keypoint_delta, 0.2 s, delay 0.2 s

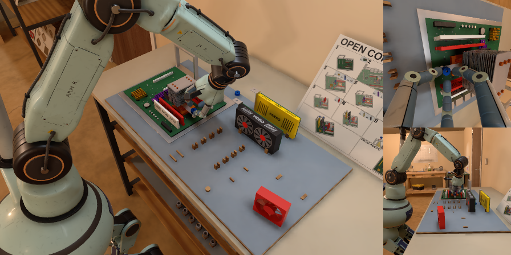R -8 654 736, -41 87 28, -5 -33 94, 24, tips 0 -20 147, 17 10 147, -18 10 147. Base. Camera 726, -3 71 70, 100 4 0

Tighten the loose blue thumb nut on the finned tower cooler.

R494512504500502496500499504t500500500i500500500m500500500 B500500500
